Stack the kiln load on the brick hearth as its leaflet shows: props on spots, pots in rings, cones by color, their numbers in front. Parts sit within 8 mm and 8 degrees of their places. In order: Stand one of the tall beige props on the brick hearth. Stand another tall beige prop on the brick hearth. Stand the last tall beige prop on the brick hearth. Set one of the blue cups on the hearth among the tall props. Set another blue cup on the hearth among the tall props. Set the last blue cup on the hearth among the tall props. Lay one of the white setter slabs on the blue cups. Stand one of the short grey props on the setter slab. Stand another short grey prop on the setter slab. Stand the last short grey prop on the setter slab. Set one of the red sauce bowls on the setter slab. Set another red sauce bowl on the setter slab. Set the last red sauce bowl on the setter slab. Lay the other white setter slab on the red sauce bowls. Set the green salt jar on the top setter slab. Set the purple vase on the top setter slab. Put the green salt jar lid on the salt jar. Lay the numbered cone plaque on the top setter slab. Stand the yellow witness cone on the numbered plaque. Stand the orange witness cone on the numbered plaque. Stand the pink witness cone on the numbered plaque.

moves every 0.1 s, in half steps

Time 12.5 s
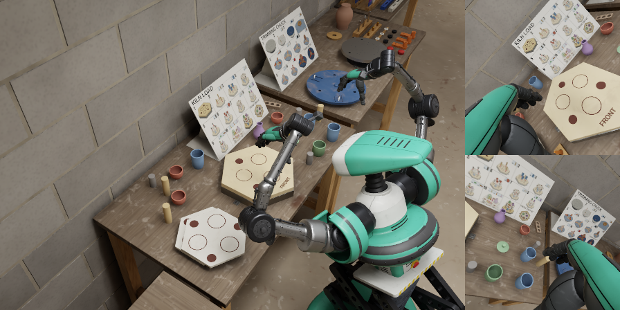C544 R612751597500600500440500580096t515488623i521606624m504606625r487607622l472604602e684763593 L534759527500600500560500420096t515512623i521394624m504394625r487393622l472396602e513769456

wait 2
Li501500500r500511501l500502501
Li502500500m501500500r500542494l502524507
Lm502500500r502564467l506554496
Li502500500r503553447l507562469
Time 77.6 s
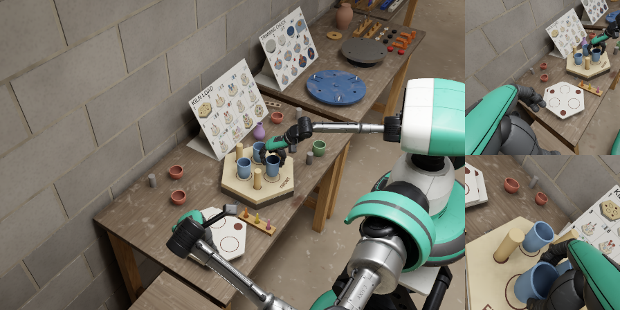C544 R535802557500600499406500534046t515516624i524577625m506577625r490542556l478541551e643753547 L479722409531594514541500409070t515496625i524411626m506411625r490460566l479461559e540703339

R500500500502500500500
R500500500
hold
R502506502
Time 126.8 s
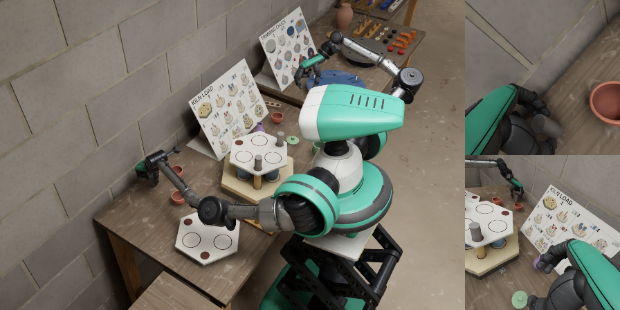C544 R575761630497594466400500509042t515518625i523575626m506575625r490540566l479539559e661735593 L412825559501600500564499423032t515478624i524432625m506430625r490460566l479461560e481778475

Lt500497500i500504500m500504500
Lt500496500i500505500m500504500
Li500505500m500504500
Lt500496500i500505500m500504500
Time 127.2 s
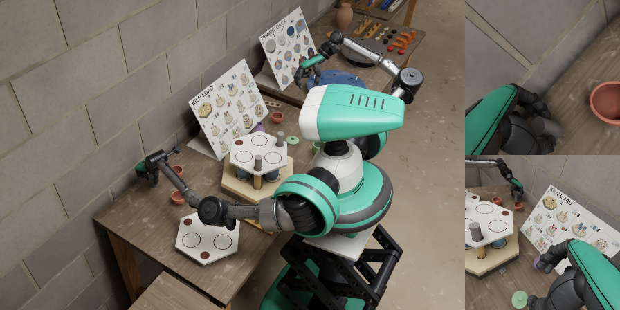C544 R575761630497594466400500509042t515518625i523575626m506575625r490540566l479539559e661735593 L412825559501600500564499423024t515475624i524436625m506434625r490460566l479461560e481778475

Lt500501500i499500500m500504500
Lm500502500
L500498498t500495499i499503499m500501499r500500499
L502480500t501488497i499507498m500503498r500500497l500500498
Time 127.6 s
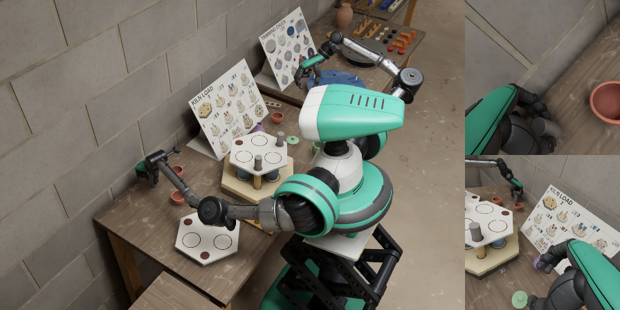C544 R575761630497594466400500509042t515518625i523575626m506575625r490540566l479539559e661735593 L412824559501600500564499423023t515475624i523437625m506436625r490460566l479461560e481778475

L510460501t500490498i500505499m500502499l501500497
L536448501t501491498i499505499m500503499r500500497
L564444501t501490498i499506499m500504499r500500497l501499497
L589440503t501489498i499507498m500505498r500500497
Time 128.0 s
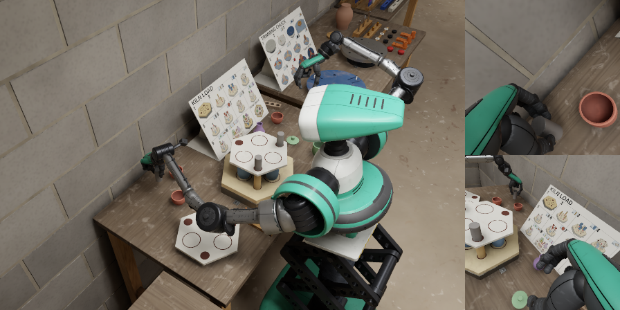C544 R575761630497594466400500509042t515518625i523575626m506575625r490540566l479539559e661735593 L421814559500600500564500423021t515473624i524437626m506436625r490460562l479461556e480779470

L601432504t501488497i499508498m500506498r500500497l500500498
L609430505t501487497r500500497l500500498
L609428505l500500498e495496482
L609432507t502487497r500499497l500499498e494490497
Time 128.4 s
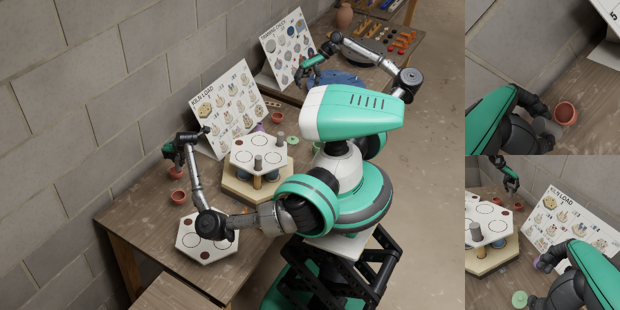C544 R575761630497594466400500509042t515518625i523575626m506575625r490540566l479539559e661735593 L441801560500600500564500423021t515473624i524438626m507436625r490460559l479460554e479781463

L609432509l500499498
L612434515
L612438521
L615444528r500499499l500499499
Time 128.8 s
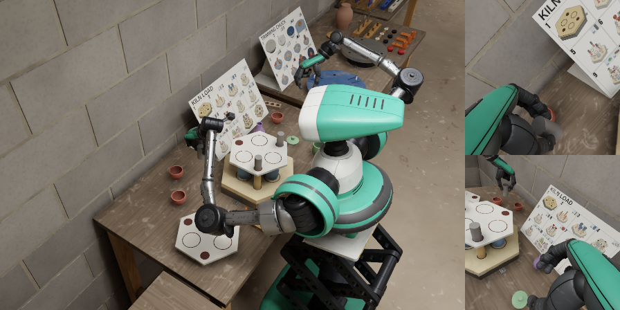C544 R575761630497594466400500509042t515518625i523575626m506575625r490540566l479539559e661735593 L467786563500600500564500423021t515473624i524438626m507436625r490459557l478459552e479779467

L613448537
L614458547
L611466555500500500500i499508497r499498499e521472579
L601474556e514454567
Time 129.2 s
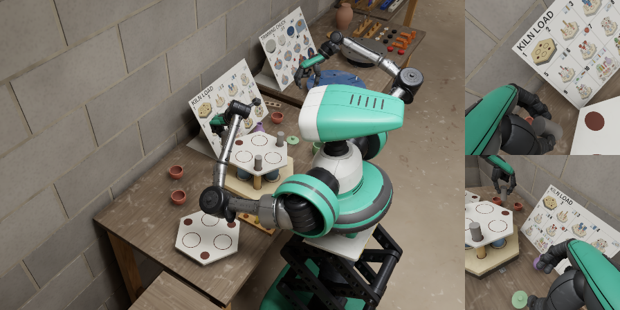C544 R575761630497594466400500509042t515518625i523575626m506575625r490540566l479539559e661735593 L488779572500600500564500423021t515473624i524438626m507436625r490458556l478459551e482775482

L586480549e506438552
L559500533e502450528
L532516517e499472506
L510516505e496490496
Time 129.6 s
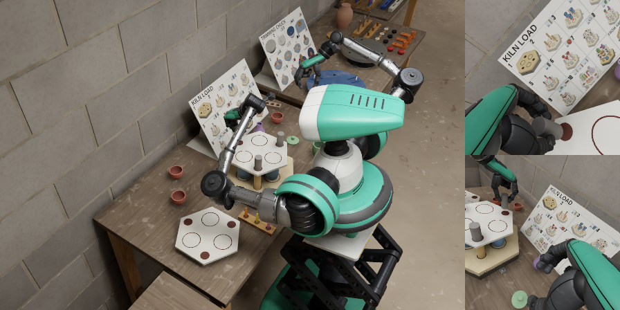C544 R575761630497594466400500509042t515518625i523575626m506575625r490540566l479539559e661735593 L501779580500600500564500423021t515473624i524438625m507436625r490457556l478458551e483765489

L502506500
hold
L500498500
L502500500
L504510504e498492498
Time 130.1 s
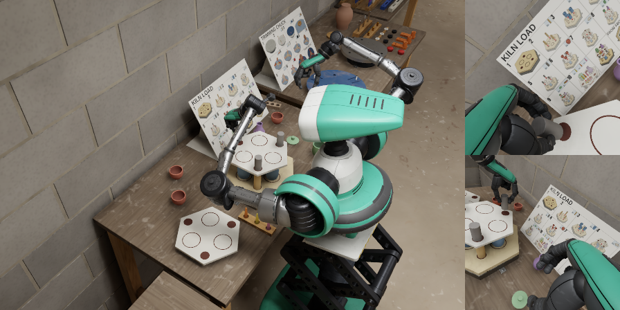C544 R575761630497594466400500509042t515518625i523575626m506575625r490540566l479539559e661735593 L502779580500600500564500423021t515473624i524438625m507436625r490457556l478458551e483765489

L507520507e496486496
L504524506e496492496
L504522502
L502514500
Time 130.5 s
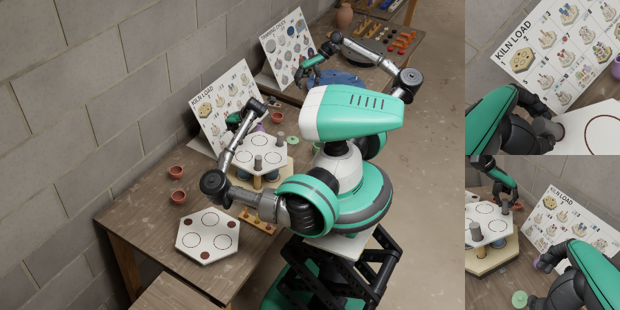C544 R575761630497594466400500509042t515518625i523575626m506575625r490540566l479539559e661736593 L503784581500600500564500423021t515473624i524438625m507436625r490457556l478458551e482763488

hold
Lt503487497m499505498
hold
Lt502490497i499506498m499504498
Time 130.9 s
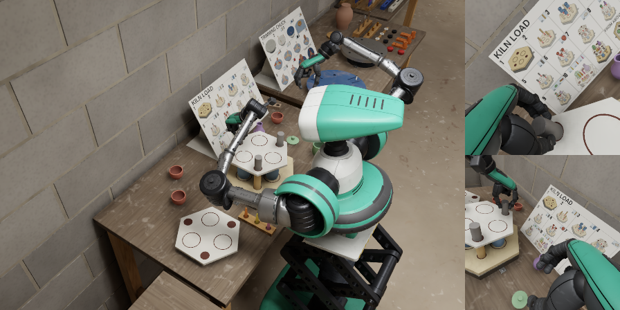C544 R575761630497594466400500509042t515518625i523575626m506575625r490540566l479539559e661736593 L503785581500600500564500423021t516473624i524438625m506436625r490457556l478458551e482764488

L500498500t500497499i499502499m500501499
L500496500t499501500i500499500m501499500
Lt499501500i500499500m501498500
Lt499502500i500498500m501498500
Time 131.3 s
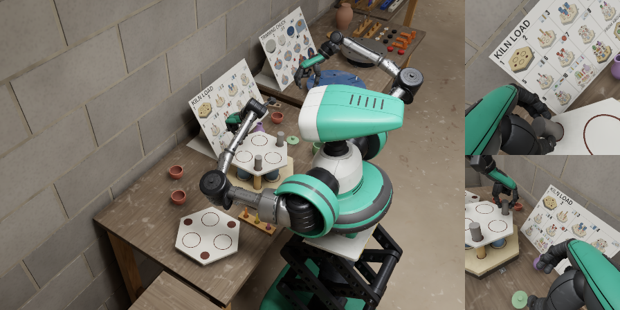C544 R575761630497594466400500509042t515518625i523575626m506575625r490540566l479539559e661736593 L503784581500600500564500423024t515475624i524437625m507435625r490457556l478458551e482764488

Lt500502500i500498500m500497500
Lt500505500i500493500m500494500r500501501l500501501
Lt500507500i500489500m500491500r500501502
Lt500505500r500502506l501502505
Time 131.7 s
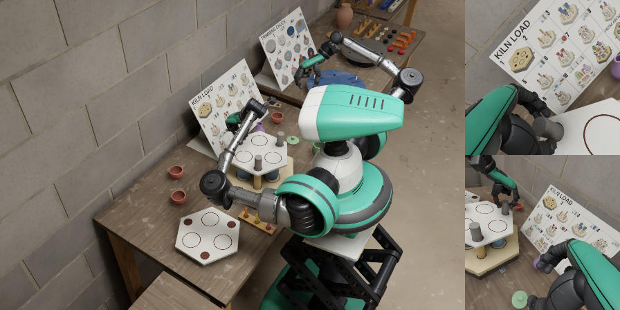C544 R575761630497594466400500509042t515518625i523575626m506575625r490540566l479539559e661736593 L503784581500600500564500423034t515479624i524430625m507429625r490458557l478459552e482764488

Lm500496501r500501504l501501504
L500496500m499498501r501503504
L500482500t500506500i499494500m499494500r500501505l501501503
L500464498t500511500i499489500m500488500e496468502
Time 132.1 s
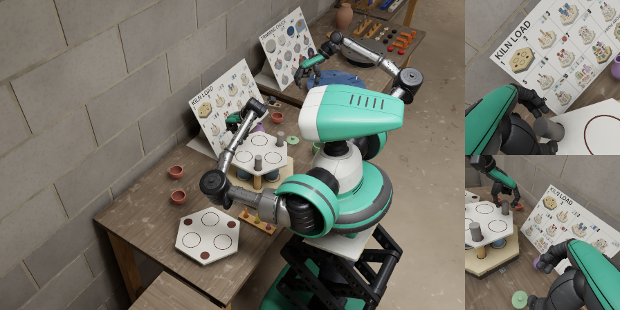C544 R575761630497594466400500509042t515518625i523575626m506575625r490540566l479539559e661736593 L502784581500600500564500423042t515482624i524425625m506425626r490460562l478460555e482763489

L494456495t500516500i500484500m500484500l501501503e492454495
L481458490t500517500i500483500m500483500l500500502e489462487
L458478473m500489500r500500501
L432502460
